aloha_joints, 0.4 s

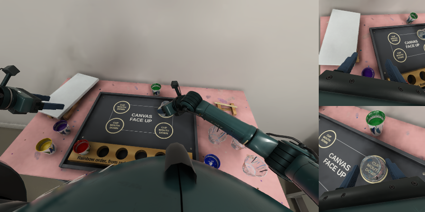R joints 43 19 -64 86 -145 53 17, 539 21 30, 47 43 -77, 68 -74 0, 72. L joints -12 44 34 111 -110 81 -28, 414 453 156, 59 -26 -77, -39 -92 1, 77. Torso joints 477. Base. Head 6 50. Camera 106 8 554, 64 7 -77, 11 -99 0
[-0.208, 0.776, 0.589, 1.936, -1.928, 1.422, -0.482, 0.70, 0.752, 0.323, -1.121, 1.498, -2.529, 0.933, 0.292, 0.66, 0.477, 0.000, 0.000, 0.000, 0.106, 0.872]

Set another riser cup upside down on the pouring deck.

[-0.208, 0.776, 0.590, 1.937, -1.928, 1.422, -0.482, 0.70, 0.758, 0.332, -1.116, 1.523, -2.524, 0.954, 0.299, 0.71, 0.477, 0.000, 0.000, 0.000, 0.104, 0.871]
